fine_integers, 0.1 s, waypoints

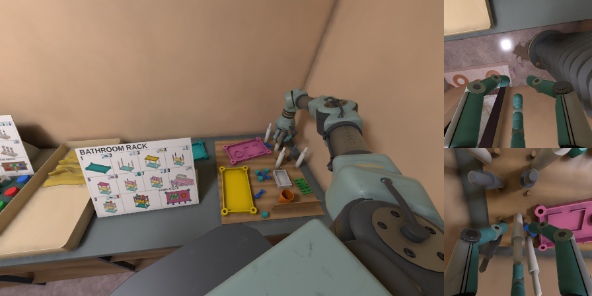R 510 -623 100, 0 0 -100, 76 65 0, 41, tips 0 -29 147, 25 14 146, -25 14 146. L 299 324 361, 0 0 -100, 0 -100 0, 34, tips 0 25 146, 21 -12 147, -21 -12 147. Base. Head -28 45. Camera 97 -39 674, 62 -33 -71, -47 -88 0
51036,-62349,10020,13091,28544,2,4139,0,-2884,14659,2469,1443,14616,-2474,1444,14615,29919,32425,36102,31409,20,-29,3382,0,2512,14647,2144,-1246,14674,-2145,-1248,14675,0,0,0,-4931,7873

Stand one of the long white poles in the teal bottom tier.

51027,-62413,10119,13115,28597,23,3331,0,-2443,14658,2171,1244,14615,-2175,1245,14615,29966,32383,36090,31404,19,-17,3305,0,2466,14657,2179,-1223,14708,-2180,-1224,14709,-32,-6,0,-4928,7873
